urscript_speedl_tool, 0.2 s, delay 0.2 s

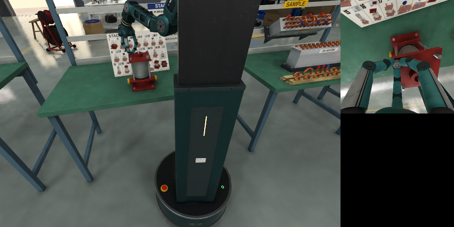R -261 339 1077, 3 100 -1, 86 -3 -50, 14, tips 0 -15 152, 12 7 152, -14 8 152. Base. Camera 1328, -2 62 79, 100 3 0

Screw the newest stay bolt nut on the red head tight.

speedl(in_tool([-0.002, 0.005, 0.000, 0.00, 0.03, -1.77]), a=5)
rq_move(218)
set_thumb([0.000, -0.020, 0.000])
set_index([0.021, 0.015, 0.000])
set_middle([-0.019, 0.014, 0.001])
set_base([0.000, 0.000, 0.00])
